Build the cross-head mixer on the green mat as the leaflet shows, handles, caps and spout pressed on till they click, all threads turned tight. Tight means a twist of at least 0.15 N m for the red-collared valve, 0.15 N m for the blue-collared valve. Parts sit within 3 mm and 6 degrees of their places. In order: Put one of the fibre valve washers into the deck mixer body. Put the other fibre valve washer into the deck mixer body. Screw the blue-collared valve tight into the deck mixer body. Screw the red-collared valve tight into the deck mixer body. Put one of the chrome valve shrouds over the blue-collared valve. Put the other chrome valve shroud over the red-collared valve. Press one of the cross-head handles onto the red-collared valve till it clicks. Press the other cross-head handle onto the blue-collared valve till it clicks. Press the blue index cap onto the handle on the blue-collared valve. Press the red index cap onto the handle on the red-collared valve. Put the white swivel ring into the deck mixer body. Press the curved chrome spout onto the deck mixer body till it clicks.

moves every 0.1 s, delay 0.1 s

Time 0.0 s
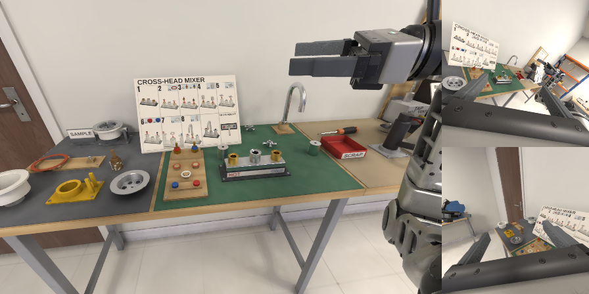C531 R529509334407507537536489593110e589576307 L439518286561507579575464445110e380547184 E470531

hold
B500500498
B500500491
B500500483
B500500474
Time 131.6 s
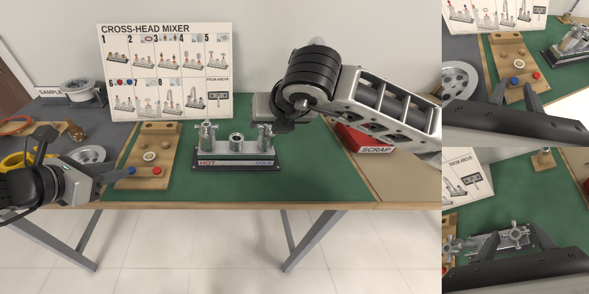C544 R529571344500580560600500499068e595552294 L441589323538559571588500453036e370535237 E499544

R500488501500500500460
R499493501500500500460
R500497500500500500460
R500500500500500500484
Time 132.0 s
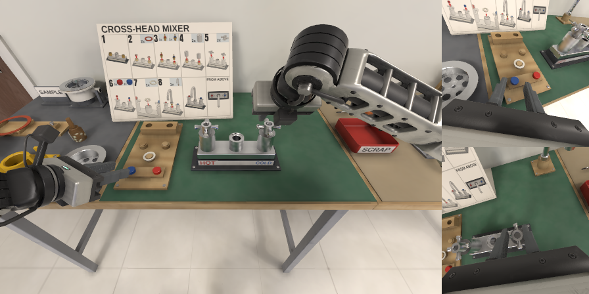C544 R529567345500580560600500499017e594550295 L441589323538559571588500453036e370535237 E499544

R500503500
R500506500
R501508500
R500509501
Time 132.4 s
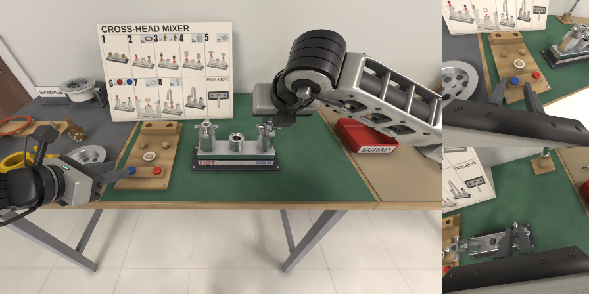C544 R529569345500580560600500499013e595551295 L441589323538559571588500453036e370535237 E499544

R500512501
R500515501
R500517502
R500517502
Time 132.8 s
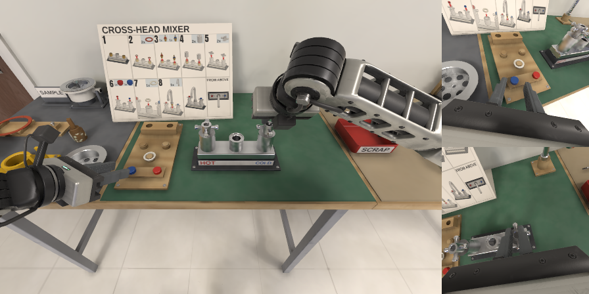C544 R529569345500578562600501499013e595552295 L441589324538559571588501453036e370535238 E499544

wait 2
R500516502
R500510501
R500504501
R500498500
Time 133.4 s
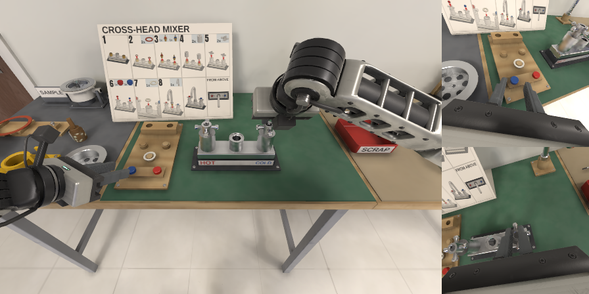C544 R529569345500579561600500499013e595551295 L441589324538559571588500453036e370535237 E499544

R500494500499500500540
R500494500500500500540
R500497500500500500538
hold
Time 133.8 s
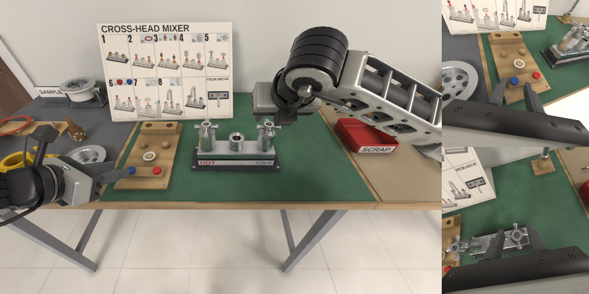C544 R529567344500580560600500499053e594550295 L441589323538559571588500453036e370535237 E499544

R500500500
hold
R500502500
R500510499
